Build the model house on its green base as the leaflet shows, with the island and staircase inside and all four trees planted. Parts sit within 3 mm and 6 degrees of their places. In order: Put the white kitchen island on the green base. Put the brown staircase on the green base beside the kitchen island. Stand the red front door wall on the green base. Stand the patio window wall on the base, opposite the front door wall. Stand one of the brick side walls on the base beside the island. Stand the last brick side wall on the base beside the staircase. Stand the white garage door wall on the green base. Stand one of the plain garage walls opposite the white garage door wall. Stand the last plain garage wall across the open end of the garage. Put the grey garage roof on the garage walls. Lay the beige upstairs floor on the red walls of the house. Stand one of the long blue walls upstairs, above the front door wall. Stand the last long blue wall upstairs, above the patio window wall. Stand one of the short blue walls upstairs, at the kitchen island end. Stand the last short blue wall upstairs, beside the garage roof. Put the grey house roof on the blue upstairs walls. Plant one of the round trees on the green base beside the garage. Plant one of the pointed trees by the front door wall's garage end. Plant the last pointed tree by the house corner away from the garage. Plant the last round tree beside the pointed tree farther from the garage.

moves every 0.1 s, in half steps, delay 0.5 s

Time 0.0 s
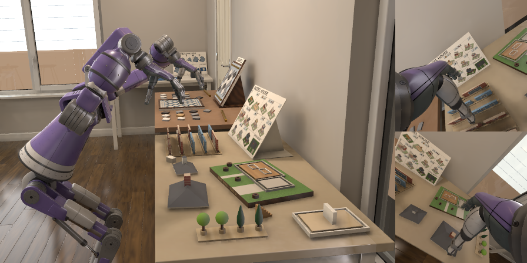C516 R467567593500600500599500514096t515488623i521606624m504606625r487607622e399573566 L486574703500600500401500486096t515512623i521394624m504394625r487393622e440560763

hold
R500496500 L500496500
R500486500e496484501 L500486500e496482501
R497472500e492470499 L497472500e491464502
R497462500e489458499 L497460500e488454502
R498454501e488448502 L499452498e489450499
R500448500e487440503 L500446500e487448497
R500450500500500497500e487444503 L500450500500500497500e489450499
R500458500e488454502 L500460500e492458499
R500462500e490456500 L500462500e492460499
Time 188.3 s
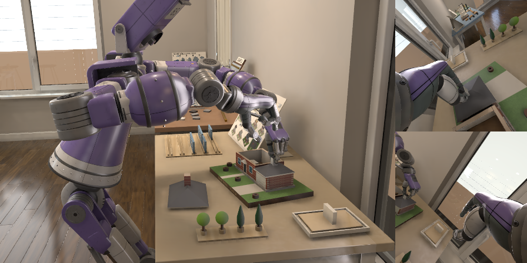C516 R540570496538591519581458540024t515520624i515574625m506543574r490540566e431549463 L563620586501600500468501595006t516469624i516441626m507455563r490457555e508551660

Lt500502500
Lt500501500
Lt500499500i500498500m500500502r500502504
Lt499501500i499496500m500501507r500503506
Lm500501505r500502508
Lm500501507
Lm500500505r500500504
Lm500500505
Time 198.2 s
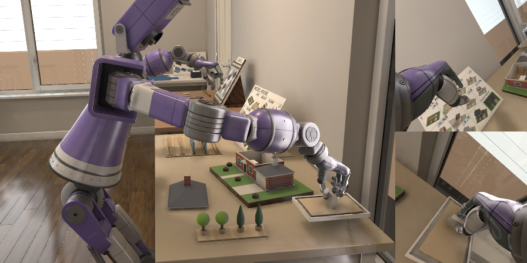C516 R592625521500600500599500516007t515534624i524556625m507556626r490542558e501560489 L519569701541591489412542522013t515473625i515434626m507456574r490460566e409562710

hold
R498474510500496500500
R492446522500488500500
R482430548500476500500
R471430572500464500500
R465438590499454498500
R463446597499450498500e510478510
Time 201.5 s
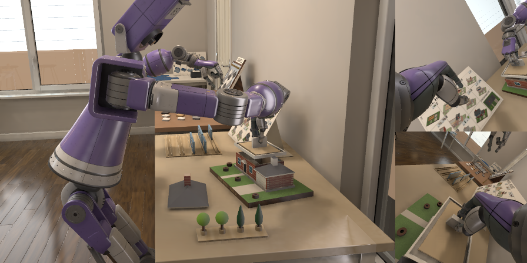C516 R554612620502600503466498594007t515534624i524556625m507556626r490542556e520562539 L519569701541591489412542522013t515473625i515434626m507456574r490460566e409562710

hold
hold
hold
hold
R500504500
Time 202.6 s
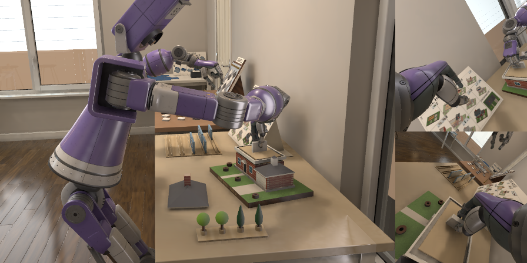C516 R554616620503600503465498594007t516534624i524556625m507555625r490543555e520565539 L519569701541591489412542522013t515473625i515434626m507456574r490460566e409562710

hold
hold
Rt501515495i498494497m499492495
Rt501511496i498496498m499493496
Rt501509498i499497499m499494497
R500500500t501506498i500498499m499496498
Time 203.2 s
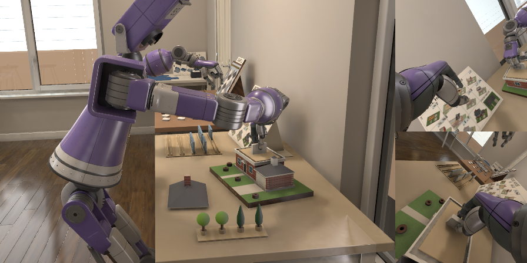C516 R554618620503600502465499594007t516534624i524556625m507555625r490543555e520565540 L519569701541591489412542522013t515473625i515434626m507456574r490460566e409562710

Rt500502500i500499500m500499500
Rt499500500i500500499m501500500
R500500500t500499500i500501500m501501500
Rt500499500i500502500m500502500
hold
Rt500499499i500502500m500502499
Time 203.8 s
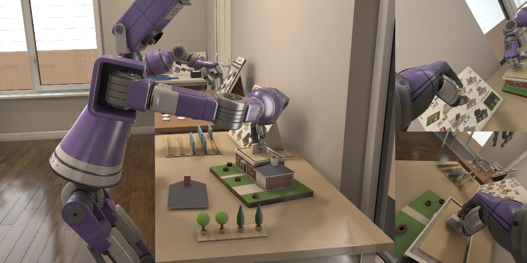C516 R554618620503600502465499594008t516533624i524557625m506556625r490543555e520565540 L519569701541591489412542522013t515473625i515434626m507456574r490460566e409562710

Rt500497500i500503500m500503500
Rt500497500m500503500
Rt500499500i500503500m500504500r500498504
R500498500r500497506
R500486500t500501500r500498507
R500470500r500499506
R500450500r500500504
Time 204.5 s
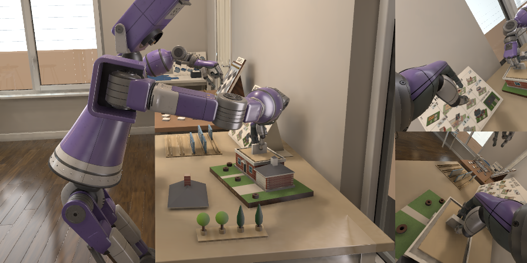C516 R554618620503600502465499594014t515530624i524560625m507559625r490543555e520565540 L519569701541591489412542522013t515473625i515434626m507456574r490460566e409562710

R500438500m499500500r500500503
R500454500e505470496
R500478500
R500494500
R500498500
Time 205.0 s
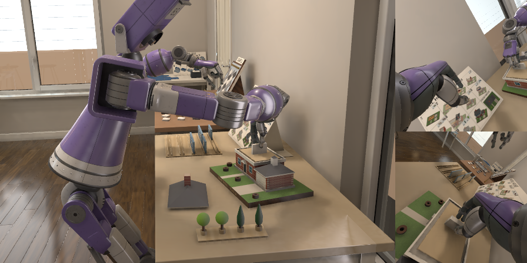C516 R554615620503600502465499594019t515530624i524563625m507563625r490541563e520564539 L519569701541591489412542522013t515473625i515434626m507456574r490460566e409562710

hold
hold
hold
Lt500501500i500498500m499500501
Lt500509501i500488501m499500511
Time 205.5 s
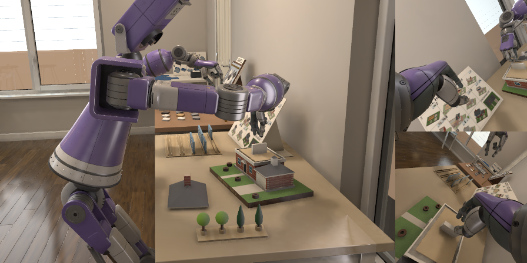C516 R554605620503600502465499594019t515530625i524563625m506563625r490541566e521558538 L519569701541591489412542522013t515473625i515434626m507456574r490460566e409562710

Lt500523502i502477502m498486535
Lt501529500i505470499m498456547
Lt500530497i505474497m499442537
Li506483497m502458516
Li505492498m502478501
Lt500503499m502490499
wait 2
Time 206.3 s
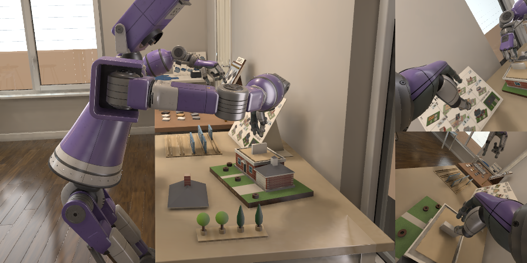C516 R554605620503600502465499594019t515530625i524563625m506563625r490541566e521558538 L519569701541591489412542522065t515498626i518406627m504430619r490460566e409562710

hold
hold
hold
hold
hold
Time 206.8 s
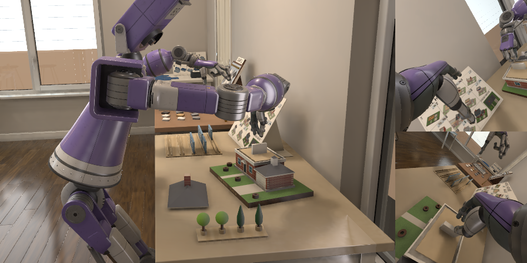C516 R554605620503600502465499594019t515530625i524563625m506563625r490541566e521558538 L519569701541591489412542522096t515512623i524395625m507394625r490460566e409562710

R496492473503508500500 L484526505502494506500t500495501i500502500m500502500
R493482441507520502500 L465554511504486515500t500489502i500507501m500508501
R491476409508530504500 L448576512505482522500t500484501i500512500m500513500e458516480
R487470392510536502500 L439592514504480527500t500487500i500507499m500512500e455518477
R486468388511536504500 L436602516503478529500t500490500i500504498m500511500e453516474
R486468388511536504500 L439604516501478527500t500489500i500506499m500512500e457508476
R486470388511538501500 L444604517502480524500t500486500i500511500m500512500e465502479
R486470388511538501500 L447606517502482524500t500488500i500512500m500512500e471502483
R486468388511538501500 L455600514499484521500t500490500i500512500m500512500e484498490
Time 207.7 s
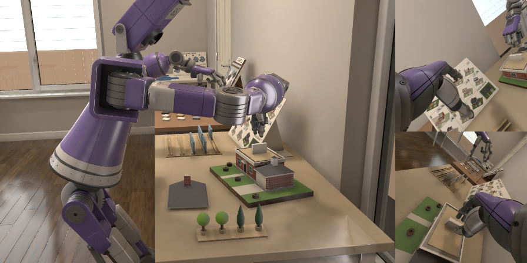C516 R553602608502600506478495597019t515530625i524563625m506563625r490541566e519558523 L512580703533594495407533515084t515502625i524404627m507401626r490460566e403564707

R486468385510538500500 L463594512500488518500t500492500i500512500m500511500e489502493
R484470389510538500500 L477572506500492510500t500498500i500510500m500505500
R486468388512538498500 L488550502501496504500t500497500i500505500m500504500
R486468388510538497500 L496526501i500501500
R484470389509538495500 Lt500493498i500502499m500505499r500500498
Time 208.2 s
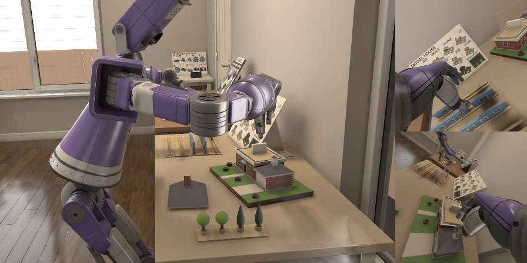C516 R549593578505599515514484598019t515530625i524563625m506563625r490541566e501556489 L494609707509600500400509497048t515483625i523418625m507420625r490460566e392566701

R484470389509538495500 Lt500499500i500501500m500501500r500501500
R486468388509538495500 L500500500m500499500r500500501
R484470392508536494500e402480487 Lr500500501
R484470392508536494500e408486495
R486470390506538492500
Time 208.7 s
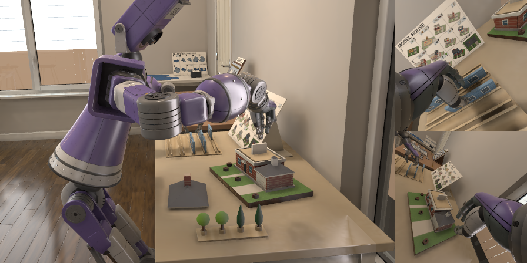C516 R545583544516596522550473582019t515530625i524563625m506563625r490541566e467549466 L488626709500600500401500490029t515475625i523431625m507432625r490460566e391567700

R487470395506536492500
R487478418505528493500
R490482441503522495500
R496492470
hold
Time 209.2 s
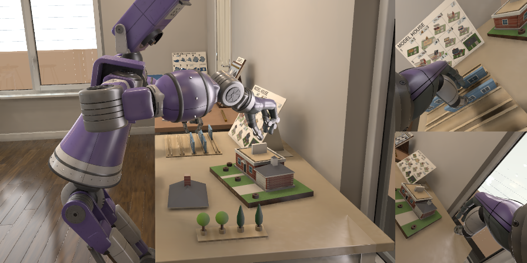C516 R542574513530593523574463556019t515530625i524563625m506563625r490541566e439543463 L488626709500600500401500490028t515475625i523432625m507431625r490460566e391567700

R502500499
hold
L500502500
L498512501
L498524501
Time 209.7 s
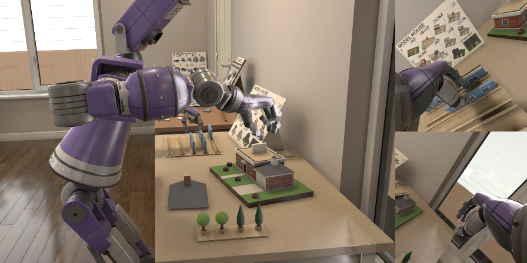C516 R540570497538590519581457540019t515530625i524563625m506563625r490541566e430542464 L488626709500600500401500490028t515475625i523432625m507431625r490460566e391567700

L498536501
L500538500e506510501
L500532500e504512499
L500522500e502508499
L500510500
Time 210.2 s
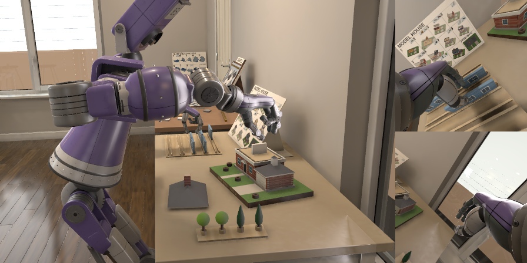C516 R540570497538591519581458540019t515530625i524563625m506563625r490541566e430542464 L488628709500600500400500490028t515475625i523432625m507431625r490460566e391567700

R500502500 L500504500
hold
Lt500496500i500503500m500503500
Lt500494500i500505500m500505500
Lt500494500i500505500m500505500
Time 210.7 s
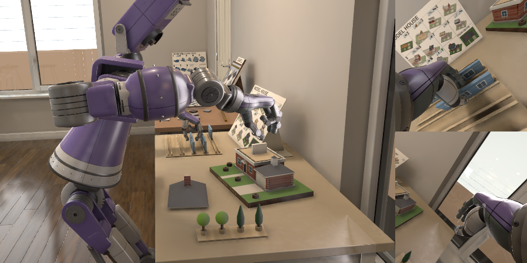C516 R540569497538591519581458540019t515530625i524563625m506563625r490541566e430542464 L488636709500600500401500490028t515475625i523432625m507431625r490460566e393569700

Lt500495500i500505500m500505500
Lt500495500i500505500m500505500
Lt500495500i500505500m500505500
Lt500496500i500505500m500505500
Lt501494498i500504499m500503499r500500499
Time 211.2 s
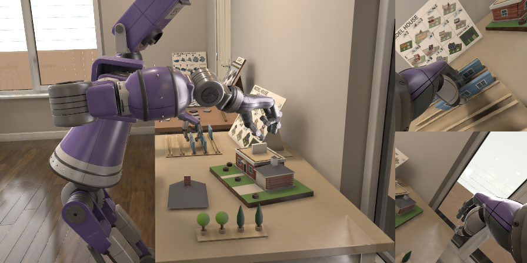C516 R540570497538591519581458540019t515530625i524563625m506563625r490541566e430542464 L488636709500600500401500490020t515470625i523435625m507435625r490460566e393569700

Lt500499500i500502500m500502500
Lt500496499i500502499m500502499
Lt500492498i499504499m499504499r500500498
Lt501491497r500500497
Lt501493498r500500497
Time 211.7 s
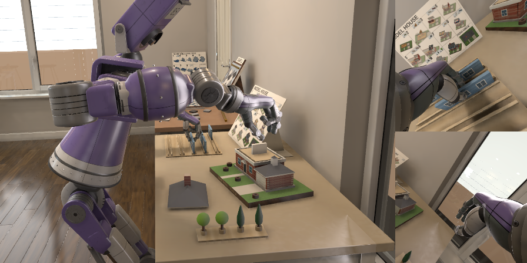C516 R540570497538591519581458540019t515530625i524563625m506563625r490541566e430542464 L488636709500600500401500490007t515464625i524442626m507442625r490460566e393569700

L500498500t501495499i500503499m500502499r500500497
L500490500t500497499i500502499
L500480500t500497499r500499499
L500456500t500497499m500501499r500499500
L500432500i500501500r500499501e489490496
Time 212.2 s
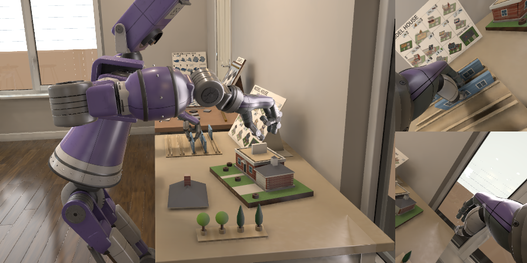C516 R540570497538591519581458540019t515530625i524563625m506563625r490541566e430542464 L488636709500600500401500490004t515462624i524443625m506443625r490460564e393569700

L500422500e489492496
L500426500t500496499i499502500r500500501e497490500
L500456500i499503499m500502499e498492501
L500484500e500500500
Li500502499e503502500
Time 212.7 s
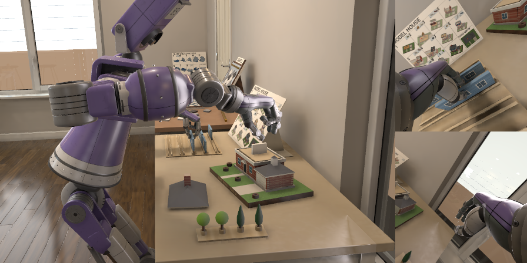C516 R540570497538591519581458540019t515530625i524563625m506563625r490541566e430542464 L488629709500600500401500490005t515463625i524443625m506443625r490459561e391567700

Lm500502500
hold
Lt501496499
hold
Lt501497499
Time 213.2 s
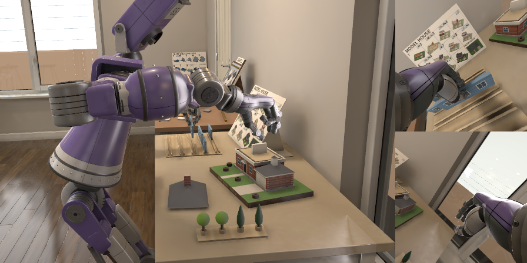C516 R540570497538591519581458540019t515530625i524563625m506563625r490541566e430542464 L488617709500600500400500490005t515463625i523444625m506443625r490459562e390566699

L503496500i500501500m500501499
L522480505500496500500t500498499r500500501
L544464503500492500500
L564452484500490500500t500497499i499502499
L577446458499488498500t501495499m500502499e571480540
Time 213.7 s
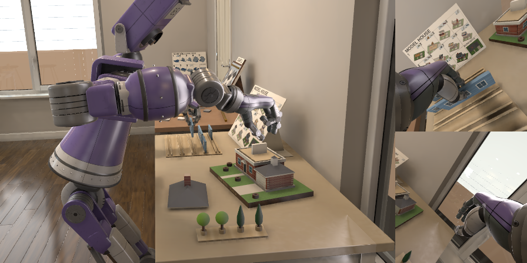C516 R540570497538591519581458540019t515530625i524563625m506563625r490541566e430542464 L488617709500600500400500490005t515463625i524443625m506443626r490459562e390566699

L575448431499488498500t501494499i499503499r500500499e580480538
L567458415500490497500t501493498m500503499r500500498
L559468408500490497500r500500497
L556476401499492498500t500495498
L552480396499494498500t500496499
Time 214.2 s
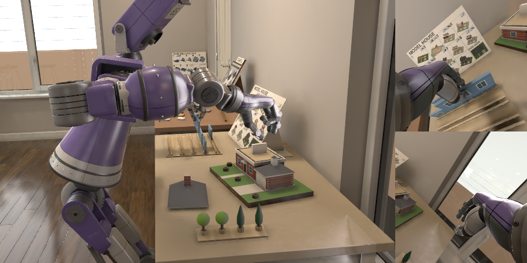C516 R540570497538591519581458540019t515530625i524563625m506563625r490541566e430542464 L497610709500600500401500485005t515464624i524443626m506443625r490459563e398563705

L548482391499494498500m500502499
L545486394499492498500i500502499
L542490393r500500501e634438478
L541492389498496501500t501496499e638438460
L541494392500494500500e634448446
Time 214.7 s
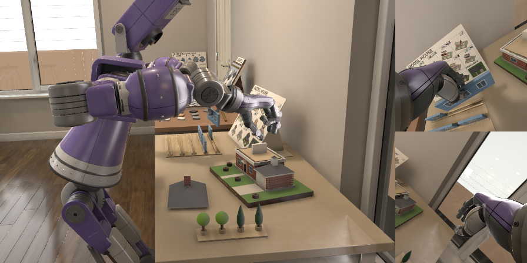C516 R540570497538591519581458540019t515530625i524563625m506563625r490541566e430542464 L515599686502600500403502476004t515463624i523443626m507443625r490459560e422553714

L539500389499494498500r500500501e629460431
L537506387499496498500t500496499e621468420
L535512391499496498500
L535516391499496498500
L530526404
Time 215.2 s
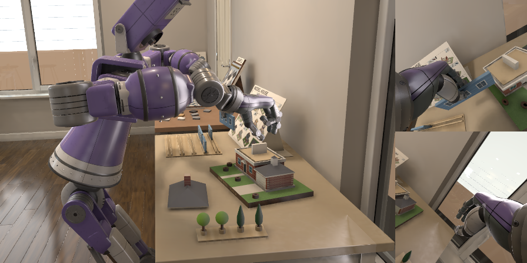C516 R540570497538591519581458540019t515530625i524563625m506563625r490541566e430542464 L527596657502600500404502470005t515463624i524443625m507443625r490459561e458536710

L522536423500498500500e562514421
L513538453e538512448
L507534477
L504522492
L500508500
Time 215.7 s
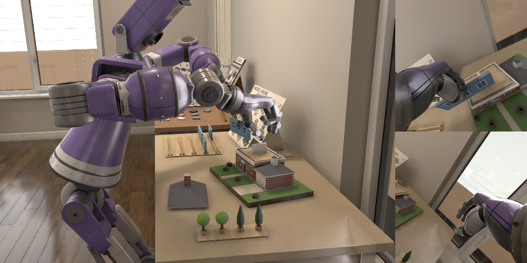C516 R540570497538591519581458540019t515530625i524563625m506563625r490541566e430542464 L538598626503600499406502466005t515463625i524443625m507443625r490459561e490530688

hold
hold
hold
L498498501497502500500
L498500504497506500500
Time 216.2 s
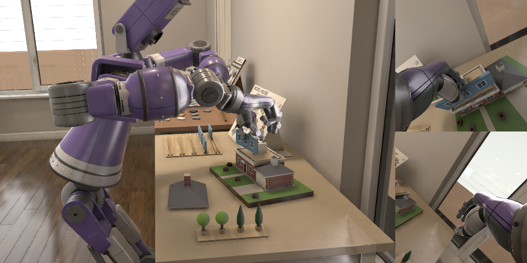C516 R540570497538591519581458540019t515530625i524563625m506563625r490541566e430542464 L542607614503600500406502465005t515463625i524443625m507443625r490459561e500534675

L500508503
L500518503500502500500
L500524500
L500524500
L500520500
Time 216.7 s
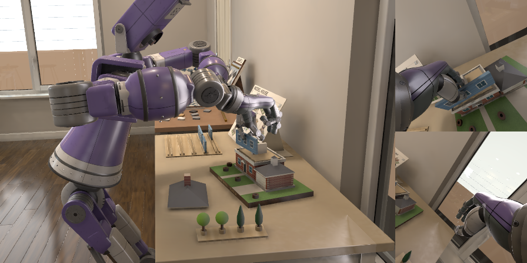C516 R540570497538591519581458540019t515530625i524563625m506563625r490541566e430542464 L541607615503600498406502466005t515463625i524443625m507443625r490459561e499534676

L500514500
L498508501
L500504503
L498502504
L498500504
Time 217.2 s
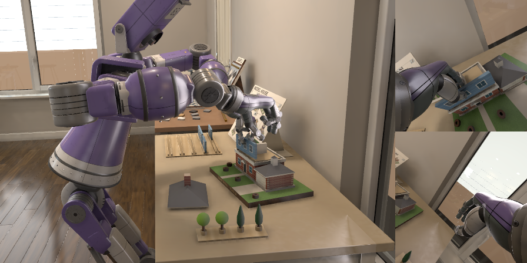C516 R540570497538591519581458540019t515530625i524563625m506563625r490541566e430542464 L541613615503600498405502468005t515463625i524443625m507443625r490459561e500538677

L498504501501500502500
L502506499504500502500
L502508496506500501500
L500506497
L499504498503500500500
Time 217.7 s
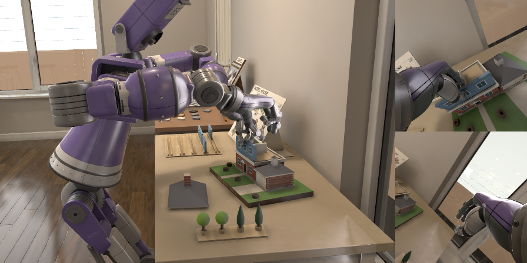C516 R540570497538591519581458540019t515530625i524563625m506563625r490541566e430542464 L541614616503600498405502468005t515463625i524443625m507443625r490459561e500539677

hold
L500500500
hold
hold
L502500499
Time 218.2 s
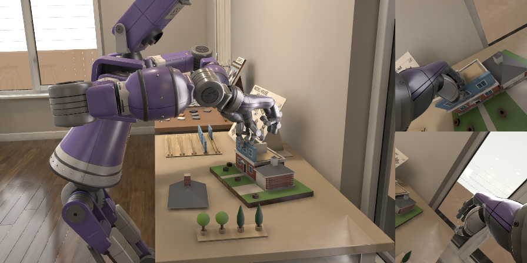C516 R540570497538591519581458540019t515530625i524563625m506563625r490541566e430542464 L541615615502600501405502468005t515463625i524443625m507443625r490459561e501539675

L502500496
hold
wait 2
L500500503
hold
hold
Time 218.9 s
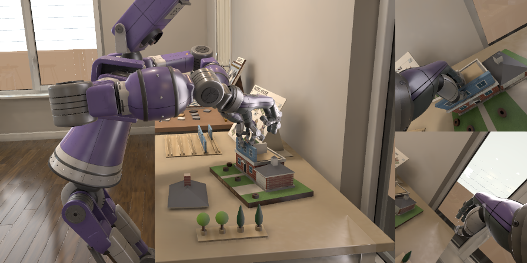C516 R540570497538591519581458540019t515530625i524563625m506563625r490541566e430542464 L541615615502600502405503468005t515463625i524443625m507443625r490459561e501539674

hold
Lt501496499i500501500
L499500498
hold
Lt501497500m499501500
Lt500499500i500501500m500501500
Lt500501500i500499500m500499500
Li500498500
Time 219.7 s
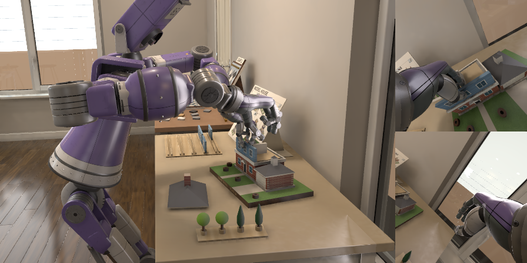C516 R540570497538591519581458540019t515530625i524563625m506563625r490541566e430542464 L541615615502600502405503468005t515463625i524443625m507443625r490459561e501539675

Lt500501500m500498500
hold
Lt500502500i500499500m500498500
Lt500503500i500498500m500497500
Lm500496500
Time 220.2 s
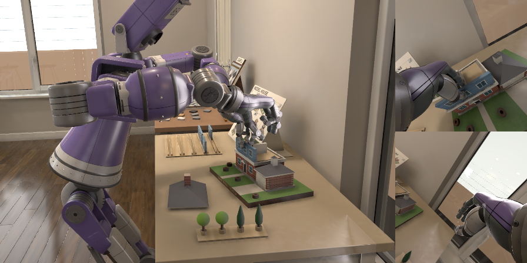C516 R540570497538591519581458540019t515530625i524563625m506563625r490541566e430542464 L541615615502600502405503468006t515464625i524443626m507443626r490459561e501539675

hold
L500498500m501498500
L501488502e499486498
L501472502
L500448500m499501500r500500502
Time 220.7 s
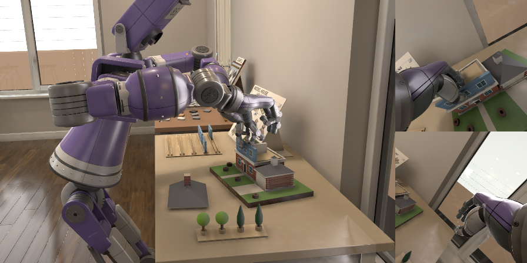C516 R540570497538591519581458540019t515530625i524563625m506563625r490541566e430542464 L541615615502600502405503468013t515467625i524440626m507439625r490459561e501539675

L499434498r500501503
L500450500r500501503
L500480500m500501500r500501502
Lr500500502
hold
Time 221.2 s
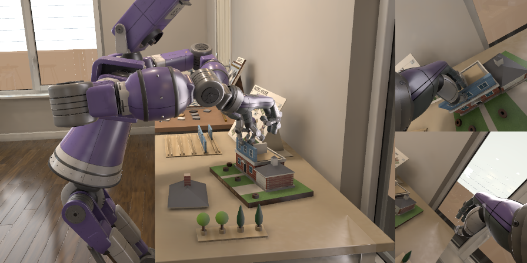C516 R540570497538591519581458540019t515530625i524563625m506563625r490541566e430542464 L541609615502600502405503468014t515468625i524439626m507438625r490459562e500535675

hold
L510502528500482500500m500499500e495494507
L518504560500464500500t500502499i500498499m500498500e490498516
L523506585500450500500e486506524
L523508598498440501500i500498500e486512524
L519508606500434500500t500502500i500498500m500498500e485510525
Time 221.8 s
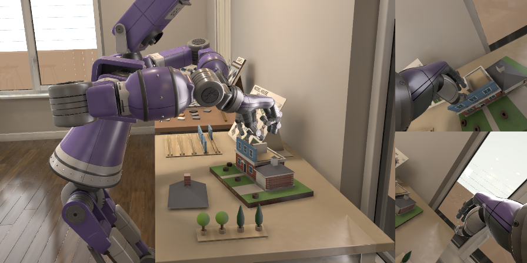C516 R540570497538591519581458540019t515530625i524563625m506563625r490541566e430542464 L541603615502600502405502468013t515468625i524439626m507439625r490460566e499532676

L512510606500432500500t500503500i500497500m500497500e485512525
L506510606500432500500e483514527
L502510604500434500500t500503500i500497500m500497500e485514523
L495510605500434500500e482514525
L489510604501434502500t500502500i500498500m500498500e484512521
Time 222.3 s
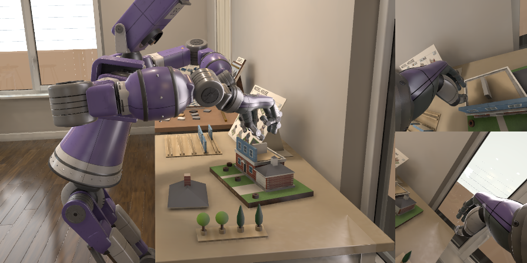C516 R540570497538591519581458540019t515530625i524563625m506563625r490541566e430542464 L546604632501600501423502436017t515469624i524437625m507437625r490460566e496533681

L484510604501434502500
L475512603502434499500
L468516601502434499500
L462514603500432500500
L457514602500432500500e470512527
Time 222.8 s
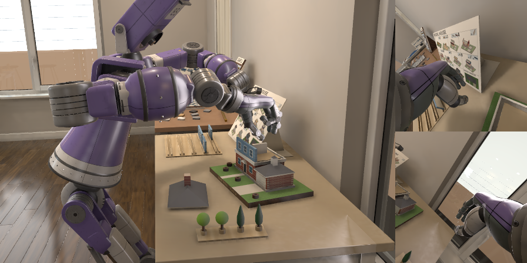C516 R540570497538591519581458540019t515530625i524563625m506563625r490541566e430542464 L546607664500600501483501402025t515473624i524433625m507433625r490460566e490537689

L451514602500434500500e472510526
L446516598500436500500e467514526
L437518600501434502500e463518527
L431518600502434499500e463516527
L426522596502436499500
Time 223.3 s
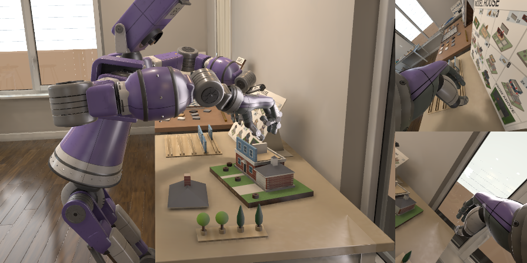C516 R540570497538591519581458540019t515530625i524563625m506563625r490541566e430542464 L538610692499600500545500411027t515474624i524432625m507432625r490460566e483542697

L422522594500436500500
L423526589500440500500
L427530578500446500500
L436530565502456499500
L453532546503468500500
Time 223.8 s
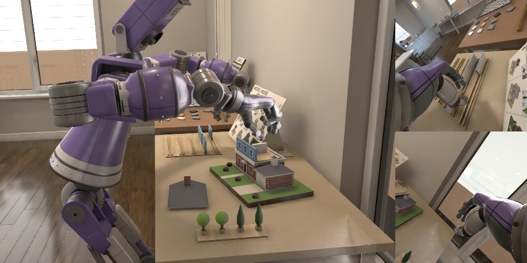C516 R540570497538591519581458540019t515530625i524563625m506563625r490541566e430542464 L523614717500600500586500449027t515474624i524432625m507432625r490460566e475545703

L473530527501482502500
L489518512500492500500
L497506503
hold
hold
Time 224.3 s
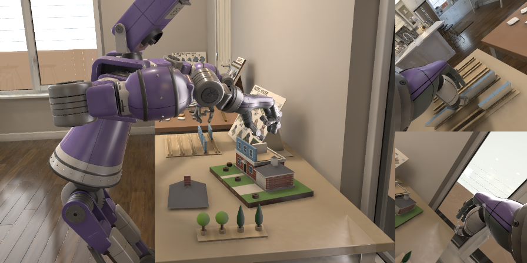C516 R540570497538591519581458540019t515530625i524563625m506563625r490541566e430542464 L503622739500600500600500501027t515474624i524432625m507432625r490460566e466551708

hold
hold
hold
L498512501
L498526501
